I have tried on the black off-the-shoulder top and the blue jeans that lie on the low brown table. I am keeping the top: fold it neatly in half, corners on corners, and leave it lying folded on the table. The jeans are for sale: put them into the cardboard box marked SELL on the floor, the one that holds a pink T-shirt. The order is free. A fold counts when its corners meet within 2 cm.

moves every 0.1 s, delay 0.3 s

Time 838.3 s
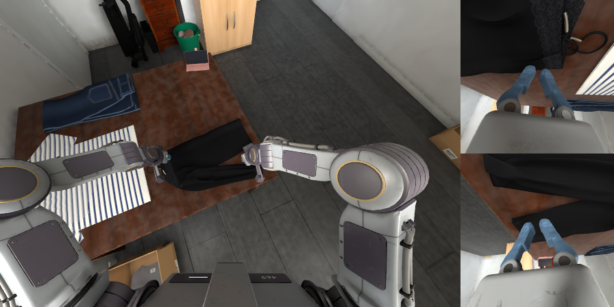C568 R520655308483594529413500450009e556554264 L435661309500594534400500500007e418560259 E500569

R499500501500500500497e533532514 L501501500500500499503
Re533535512 L500500500500500500503
R501500501500500500500e529539510 L499500500500500500503
Re525542508 L500500500500500500497
Re520545506
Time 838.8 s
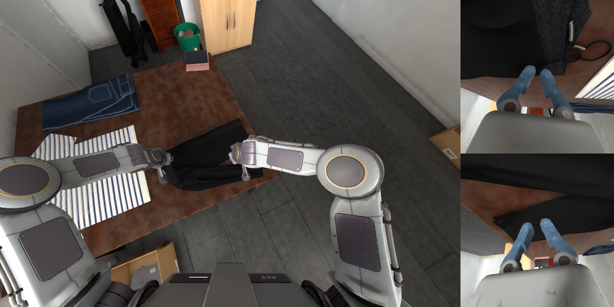C568 R510657309483594529413500451012e557565269 L436664309499594534400500498010e420562260 E500569

Re516546504
Re512546501 Le500500500
Re509547498
R499501501500501499495e500544497 L500501500500500500495
R484505504e481530499 L501506500500499500500
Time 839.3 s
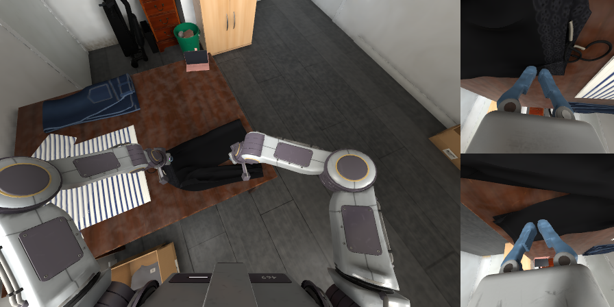C568 R510657310483594530413500451003e567581272 L436664309499594534400500498004e419562260 E500569

R464511509500502500500e460517500 L502513499500497500500
R450519512500502500500e445511498 L502518499500496500500
R446527512e437510494 L501521499500495500500
R457534509501502500500 L501521500500496500500
R472538506 L501519500500497500500
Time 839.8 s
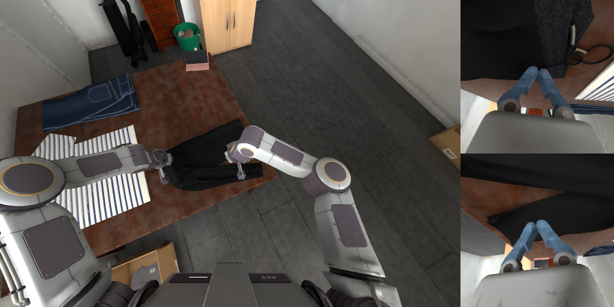C568 R507658311484594529413500451000e564596272 L436665309499594534400500497000e420563261 E500569

R485535503 L501514499
R493528502 L500510500
R495517504 L497506503
R495508507 L492503505
R495502509 L489501508
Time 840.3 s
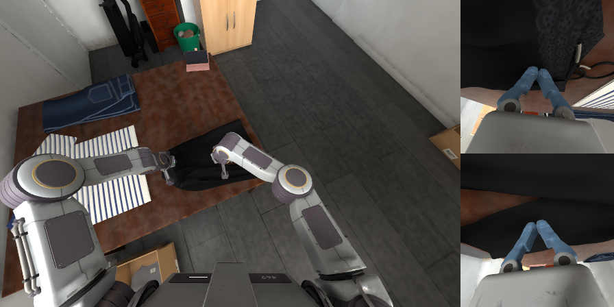C568 R491672314485594529411500453000e545601269 L437674309497594534400500492000e422569264 E500569

R494501510 L488500509
R494500511 L488500509
R494499511 L487500509
R492497513501500501500 L487500509
R492498512e473502486 L487500509
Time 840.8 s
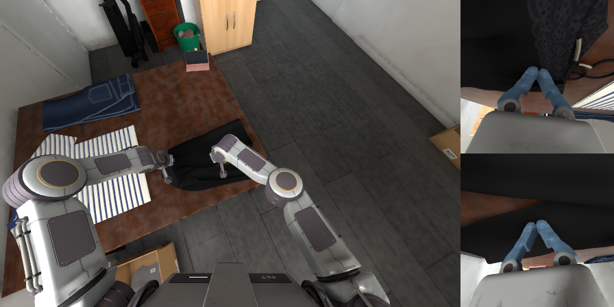C568 R489675317484594530412500453000e540603267 L433675311497594534400500492000e421571265 E500569

R488499510503499501500e482507489 L487500510
R495503507500500499500e498514495 L488500509
R501505503498501498500e506513499 L491500507
R506504502e507509501
Re505505501
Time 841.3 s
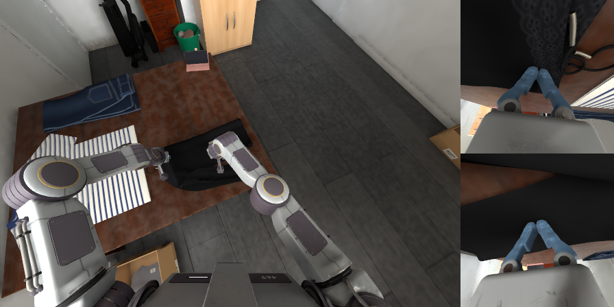C568 R485674322482593532412499453000e530602263 L428675315497594534400500492000e420572264 E500569

hold
hold
hold
hold
hold
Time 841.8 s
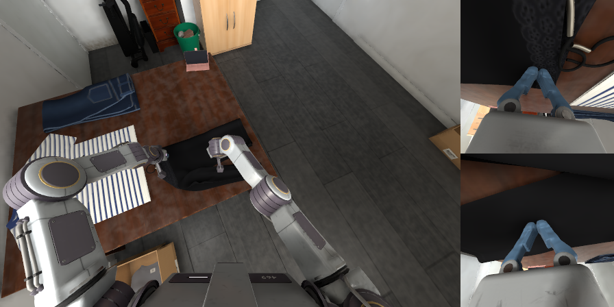C568 R486675322484594530411500454000e532606262 L427675316497594534400500492000e420573264 E500569

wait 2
R500491500 L500497500
R502481499501500500500 L500493500
R511468499 L500487500
R523461498 L499482500
R542465497 L498478500
R556474496 L496477499
R566484496e566504509 L493477499
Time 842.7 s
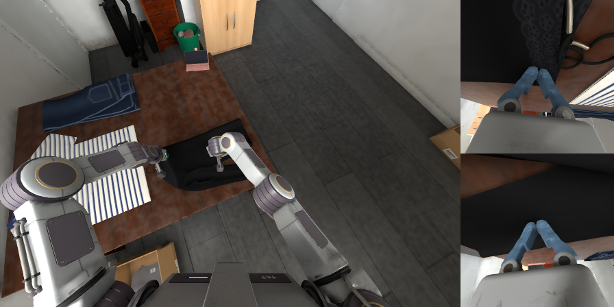C568 R487670322484594531411500454000e535606264 L427673316497594534400500492000e419571264 E500569

R570489495e568498506 L491477498
R572492495e570491502 L488478498
R572492494e569485498 L486479497
R572492493e568480493 L484481497
R572492493e566476488 L482482496
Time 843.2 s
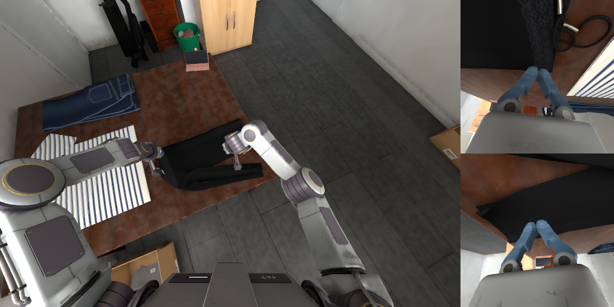C568 R507660321484593532411500454000e558608269 L425664316497594534400500492000e417564260 E500569

R572493493e562473484 L481484496
R571493494e559472479 L480485495
R565493494e549474479 L482486496
R556493495e540479479 L484488497
R543495496e528487483 L488491498
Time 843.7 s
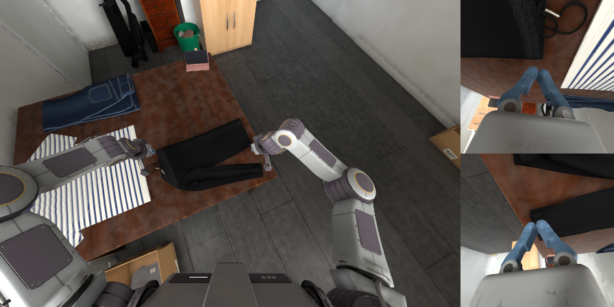C568 R535656319484594532411501454000e585601266 L418656314497594534400500492000e414559255 E500569

R530497498e519492487 L490494498
R518498499 L494496499
hold
hold
hold
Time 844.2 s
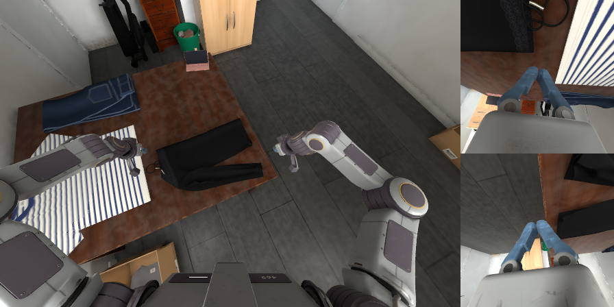C568 R556654317484594531411500454000e600593259 L412652313497594534400500492000e411557251 E500569

hold
hold
R493502494 L508503494500501500500
R485505487500501500500 L517507487500502500500
R475509477 L529512478500503500500
R468512470500502501500 L538516471500504500500
